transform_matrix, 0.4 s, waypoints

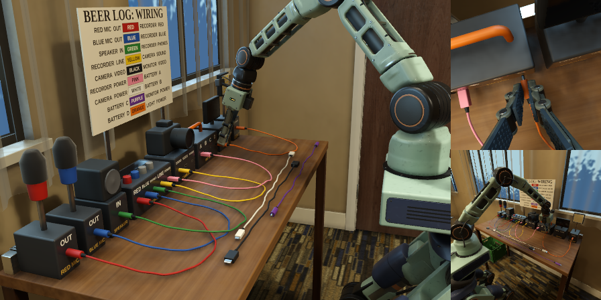R 613 -257 67, 35 0 -94, -1 -100 0, 11. Base. Camera 87 1077 480, 35 -89 -30, -93 -35 -3
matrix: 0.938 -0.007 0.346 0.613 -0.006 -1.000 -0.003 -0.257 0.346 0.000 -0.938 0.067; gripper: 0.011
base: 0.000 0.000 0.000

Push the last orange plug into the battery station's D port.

matrix: 0.938 -0.006 0.347 0.623 -0.006 -1.000 -0.004 -0.258 0.347 0.001 -0.938 0.066; gripper: 0.000
